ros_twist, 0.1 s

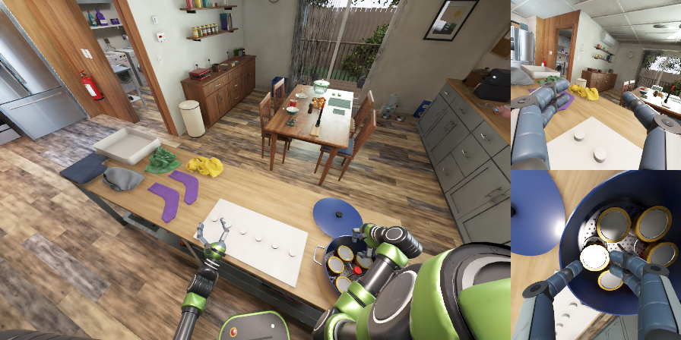R 344 -495 1060, -1 0 -100, -100 -8 1, 38, tips 0 -28 145, 12 27 147, -12 27 147. L 498 145 1113, 98 15 17, 13 -99 11, 76, tips 0 47 145, 12 -46 147, -12 -47 147. Base. Camera 111 -10 1834, 70 -8 -71, -11 -99 0

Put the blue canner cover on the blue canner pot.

right_twist: {linear: {x: 0.261, y: -0.092, z: -0.021}, angular: {x: 0.03, y: -0.02, z: -0.23}}
right_gripper: {position: 0.038}
right_thumb: {thumb_x: 0.000, thumb_y: 0.000, thumb_z: 0.000}
right_index: {index_x: 0.000, index_y: 0.000, index_z: 0.000}
right_middle: {middle_x: 0.000, middle_y: 0.000, middle_z: 0.000}
left_twist: {linear: {x: 0.003, y: -0.003, z: -0.001}, angular: {x: 0.00, y: 0.00, z: 0.00}}
left_gripper: {position: 0.077}
left_thumb: {thumb_x: 0.000, thumb_y: 0.000, thumb_z: 0.000}
left_index: {index_x: 0.000, index_y: 0.000, index_z: 0.000}
left_middle: {middle_x: 0.000, middle_y: 0.000, middle_z: 0.000}
cmd_vel: {linear: {x: 0.000, y: 0.000}, angular: {z: 0.00}}
